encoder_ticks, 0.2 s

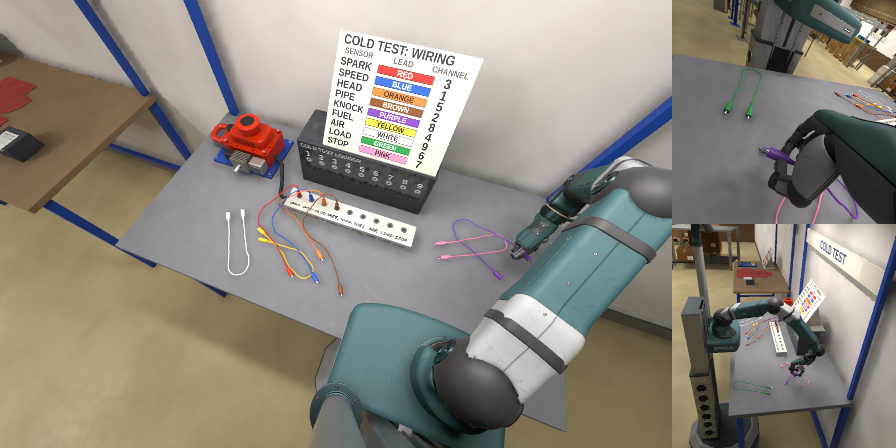R joints 24 60 76 79 -154, 479 -221 90, -12 -24 -96, -70 71 -9, 2, tips 18 34 106, 18 57 108, 7 45 62. Torso joints 747. Base. Head 21 61. Camera 2 196 840, 45 17 -88, 35 -94 0
2326,2733,2911,2942,298,2,18,34,106,18,57,108,7,45,62,747,0,0,2048,2283,2747

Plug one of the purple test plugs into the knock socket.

2343,2541,3088,2834,272,0,19,42,102,20,50,104,7,45,62,747,0,0,2048,2283,2747
